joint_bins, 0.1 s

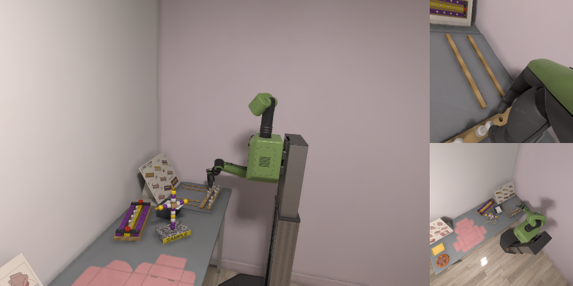R joints -10 36 123 -98 71, 383 -375 88, 0 0 -100, 50 -87 0, 10, tips 15 29 124, 15 65 125, 7 44 74, -10 40 66. Torso joints 736. Base. Camera 139 1381 895, 12 -96 -26, -99 -15 6

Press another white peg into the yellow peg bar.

128 128 128 129 128 26 128 128 128 128 128 128 128 128 128 128 128 128 128 128 128 128
